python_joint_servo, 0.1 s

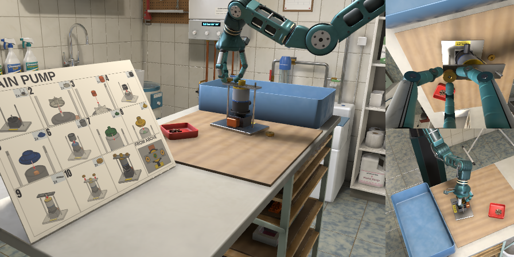R joints -23 43 74 -30 -90 -136, 605 170 177, -1 1 -100, -88 47 1, 32, tips 0 -24 153, 21 12 153, -21 12 152. Torso joints 811. Base. Camera -196 1160 371, 67 -68 -29, -71 -70 2
arm.servo_j([-0.410, 0.748, 1.300, -0.522, -1.575, -2.368])
arm.gripper.move(0.032)
arm.move_thumb(0.000, -0.024, 0.153)
arm.move_index(0.021, 0.012, 0.153)
arm.move_middle(-0.021, 0.012, 0.152)
torso.move(0.811)
base.move(0.000, 0.000, 0.000)

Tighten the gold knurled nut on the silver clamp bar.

arm.servo_j([-0.360, 0.686, 1.423, -0.246, -1.454, -2.815])
arm.gripper.move(0.011)
arm.move_thumb(0.000, -0.020, 0.153)
arm.move_index(0.016, 0.009, 0.153)
arm.move_middle(-0.017, 0.010, 0.152)
